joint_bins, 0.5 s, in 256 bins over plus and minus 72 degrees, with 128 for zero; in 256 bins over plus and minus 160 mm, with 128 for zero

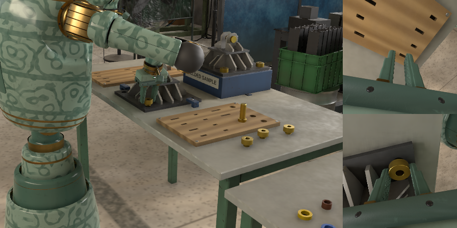R joints 78 41 -92 124 95 -84 17, 367 -90 860, -1 26 -97, -100 0 1, 35. L joints 68 68 -52 114 131 -130 14, 431 362 985, 0 1 -100, -96 -27 0, 18. Torso joints 305. Base. Camera -393 -1426 1376, 51 79 -35, 84 -54 2

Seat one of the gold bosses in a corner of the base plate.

127 128 128 127 127 129 127 0 128 128 128 128 128 128 128 41 128 128 128 128
